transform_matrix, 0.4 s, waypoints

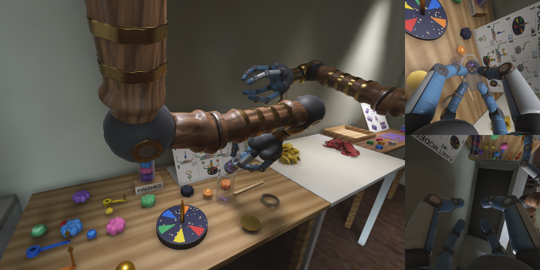R 630 -183 454, 17 95 -26, -78 29 56, 59, tips 0 -39 179, 39 0 179, 0 39 179, -39 0 179. L 493 -96 209, 60 26 -76, 55 56 62, 37, tips 0 29 179, 29 0 179, 0 -27 178, -27 0 178. Base. Camera -36 247 516, 89 -32 -33, -33 -94 4
right matrix: -0.604 -0.779 0.167 0.630 -0.106 0.287 0.952 -0.183 -0.790 0.558 -0.256 0.454; gripper: 0.059; thumb: 0.000 -0.039 0.179; index: 0.039 0.000 0.179; middle: 0.000 0.039 0.179; ring: -0.039 0.000 0.179
left matrix: -0.584 0.551 0.597 0.493 0.789 0.559 0.256 -0.096 -0.193 0.620 -0.761 0.209; gripper: 0.037; thumb: 0.000 0.029 0.179; index: 0.029 0.000 0.179; middle: 0.000 -0.027 0.178; ring: -0.027 0.000 0.178
base: 0.000 0.000 0.000

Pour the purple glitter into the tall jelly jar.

right matrix: -0.604 -0.779 0.167 0.630 -0.107 0.287 0.952 -0.183 -0.790 0.557 -0.257 0.454; ring: -0.040 0.000 0.178
left matrix: -0.624 0.703 0.341 0.515 0.773 0.617 0.143 -0.085 -0.110 0.354 -0.929 0.218; gripper: 0.022; thumb: 0.001 0.019 0.174; index: 0.012 -0.001 0.171; middle: 0.001 -0.014 0.172; ring: -0.015 0.001 0.173
